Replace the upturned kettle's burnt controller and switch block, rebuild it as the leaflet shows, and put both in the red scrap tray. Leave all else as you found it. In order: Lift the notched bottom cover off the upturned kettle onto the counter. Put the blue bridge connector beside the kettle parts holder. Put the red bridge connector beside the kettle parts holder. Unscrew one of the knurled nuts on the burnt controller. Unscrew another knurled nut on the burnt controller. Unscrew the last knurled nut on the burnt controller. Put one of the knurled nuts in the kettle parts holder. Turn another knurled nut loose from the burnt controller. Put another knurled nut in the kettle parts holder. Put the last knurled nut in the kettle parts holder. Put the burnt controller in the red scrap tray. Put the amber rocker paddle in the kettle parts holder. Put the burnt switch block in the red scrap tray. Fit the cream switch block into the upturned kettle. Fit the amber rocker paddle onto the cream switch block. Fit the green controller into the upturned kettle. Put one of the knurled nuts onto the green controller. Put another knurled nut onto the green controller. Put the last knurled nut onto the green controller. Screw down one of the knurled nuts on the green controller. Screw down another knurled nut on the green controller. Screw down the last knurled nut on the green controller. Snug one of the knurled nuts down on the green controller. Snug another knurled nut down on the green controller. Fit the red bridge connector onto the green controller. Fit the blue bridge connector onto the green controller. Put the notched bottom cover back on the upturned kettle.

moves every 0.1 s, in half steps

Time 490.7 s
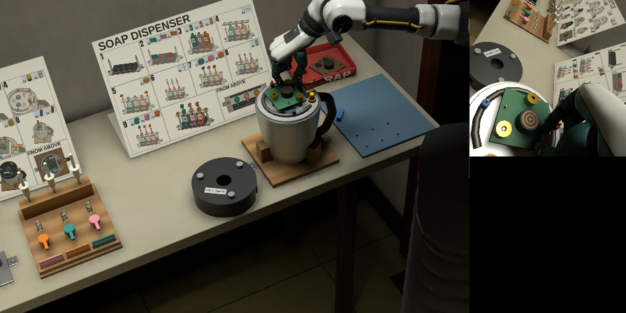C544 R503785604499600500401499488002t515535623i517559624m506545563r490543556l478542551e605749599

R499498501500528500500
R499498501500528500500
R499498501501528499500
R499498501501520499500
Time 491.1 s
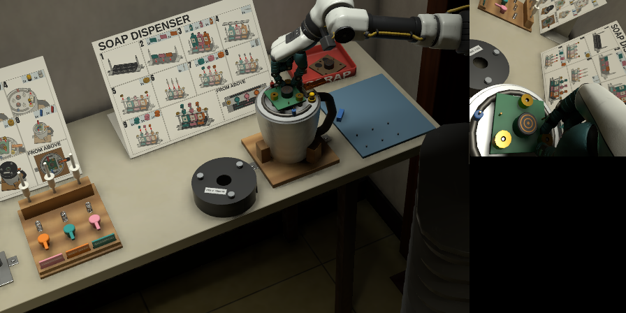C544 R503785604500600500400500506002t514535623i517559624m506545563r490543556l478542551e606753596

hold
hold
R500498503503502500500t507519493
R500498503501508499500
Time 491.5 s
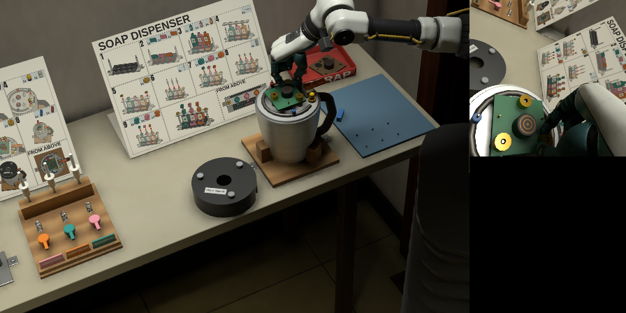C544 R503785604500600500400499509002t514535623i517559624m506545563r490543556l478542551e606754595

R500498503500514500500
R499498504500518500500
R500498503501518499500
hold
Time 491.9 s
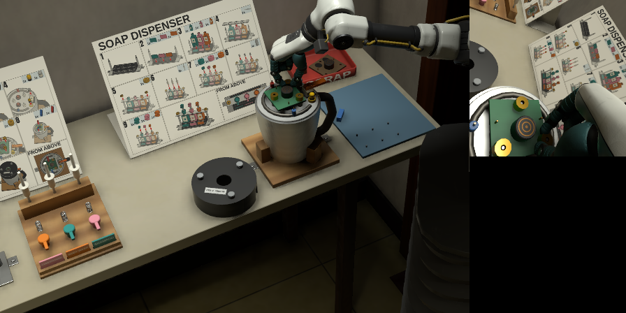C544 R503785604500600499402500519002t515535623i517559624m506545563r490543556l478542551e605757592

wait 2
R500496503t503510497i500493498
R500494503t499500500i500499500
Rt500498500i500502500
R500494503t500498500i500502500
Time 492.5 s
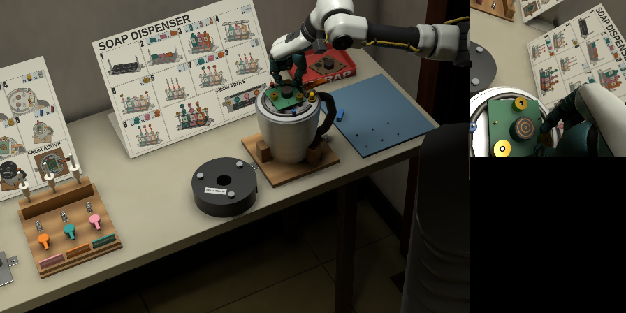C544 R503785605500600500402500521005t514533624i517561625m506545563r490543556l478542551e604757592

hold
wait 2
Ri500499499
hold
Ri500498499
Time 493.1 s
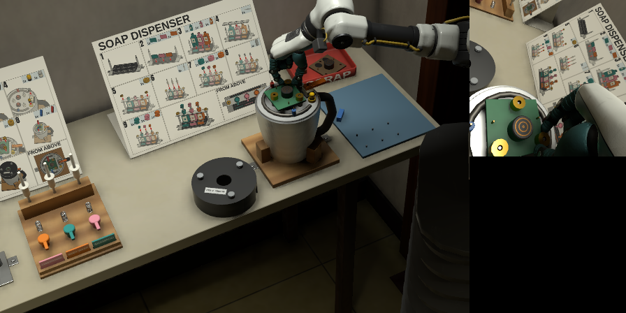C544 R503785605500600500402500521007t514532624i517563624m506545563r490543556l478542551e604757592

R501498496
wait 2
R500496497
Ri501497500
R503486494501500501500
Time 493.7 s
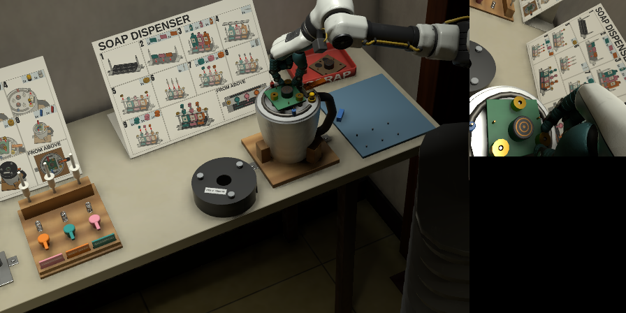C544 R503785605500600500402500521007t514532624i517562625m506545563r490543556l478542551e604757592

R508470491
R523462483504496501500i500497499
R541470470510492501500t500498500i499500500m500499502r500499502l500499501
R549486459511488500500t501503500i498501501m500498512r500497510l501497509
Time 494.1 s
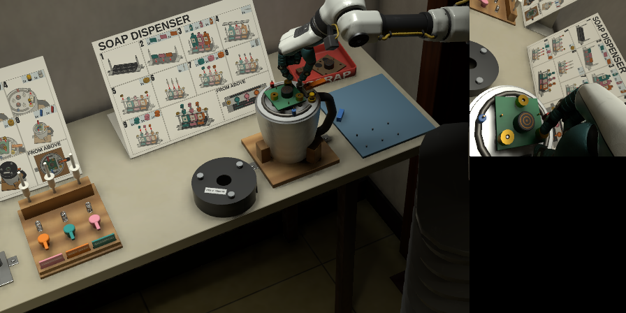C544 R509779601499600505402498518006t514532624i517560624m506545564r490542557l478541552e611748599

R546498456511486497500t501503501
R535508464508488497500i499499501
R522514474506490497500t500504500i499497500
R511514483503494497500t500505500i500496500
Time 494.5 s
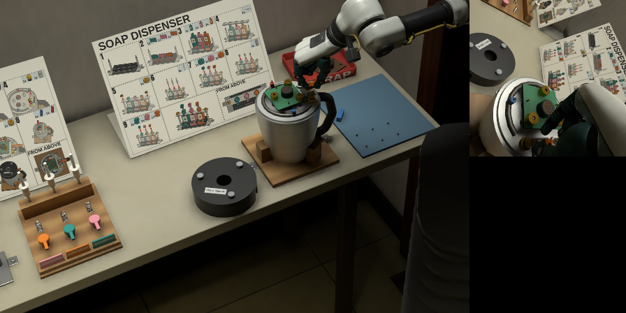C544 R516780596500599510401499510001t515535625i516560625m506543574r490540566l479539560e619735605

R503508491t500505500i500495500
Rt500504500
Rt500505500i501495500
Ri501495500
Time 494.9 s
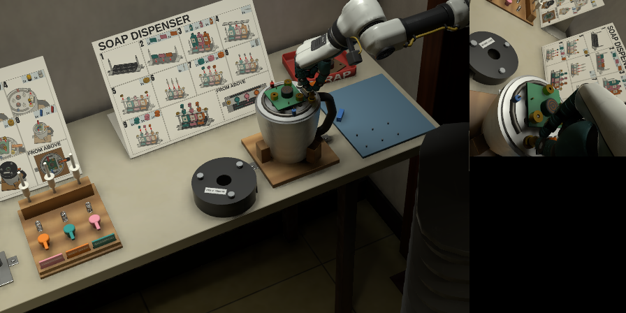C544 R517782595500599511400499509000t515541625i516555626m506543574r490540566l479539560e620736604

Rt500502500i500497500
Rt500508497i501492497m500500499r500501499l500500499
Rt500510497i501491497m500500497r500500497l501500497
R494500497t500506498i501495498
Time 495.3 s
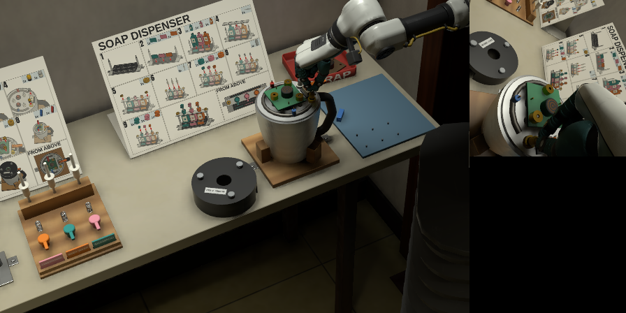C544 R517782595500599511400499509000t515543625i516553626m506543573r490540564l479539558e620736604

Rm500500497r500500497l501500497
Rm500500497r500501498
Rt501505498m500500497l500501498
Ri501496498r499501498
Rt501504498
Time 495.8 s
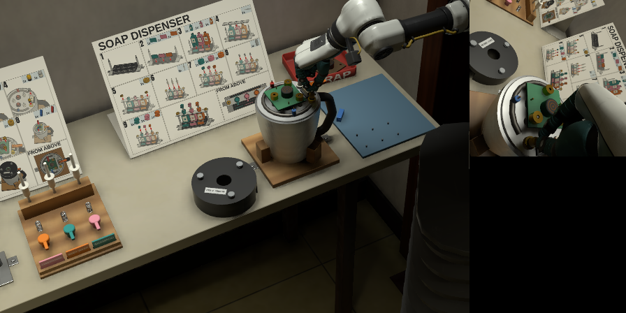C544 R516782595500599511400499509000t515542624i517553626m506543569r490541561l479540555e619739603

R497504497i501496499
R497512497
R497514497t500504499
R497512497
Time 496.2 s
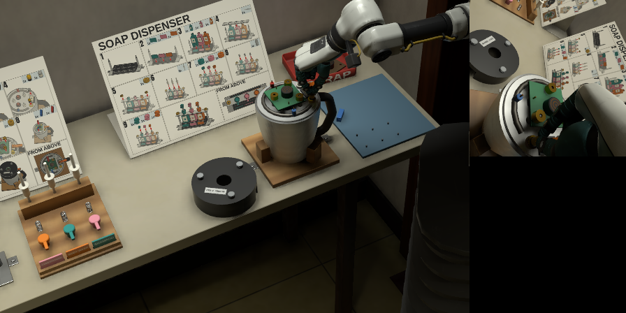C544 R516784595500599511400500509000t515542624i517554626m506543569r490541560l479540555e620744600

R497508497
R497508497t501508497i501493497
Rt502516494i503485494m500500499
R499504499t503523490i504478490m500501498r500501498l500501498
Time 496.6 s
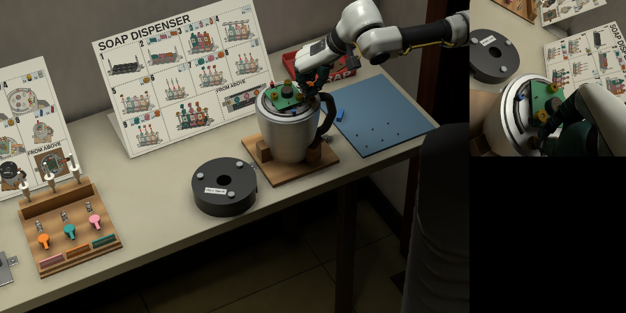C544 R516785595500599511400499509000t515543624i518553625m506543568r490541560l479540555e619747598

R499496499m500500497
R499488499t503522491m500500497r500501497l500501498
R499488499m500500497l500501498
R497492497r500501498
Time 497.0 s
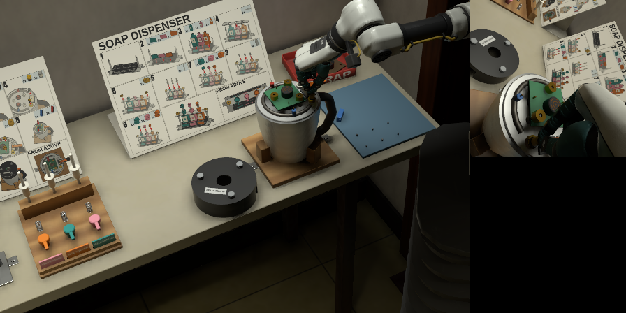C544 R516784595501599511400500509000t512544624i516552625m507544565r490542558l478541553e620742601

Rm500501498
Rr500501499l500500499
hold
R491492497499500501500
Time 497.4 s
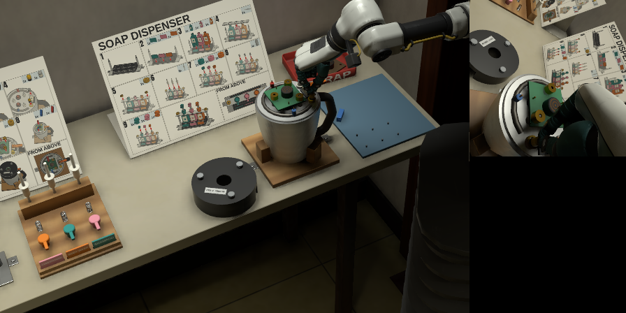C544 R516783595500599511400499509000t512545624i516552625m507545563r490543556l478542551e619743601

R483480497494504503500
R469472500490506504500t505517492i504482491m500500501
R450474499484508507500t504503497i502495497m500498503r500498504l501498502
R439482496482508507500t503488500i500510500m500500506r500496506l501499504
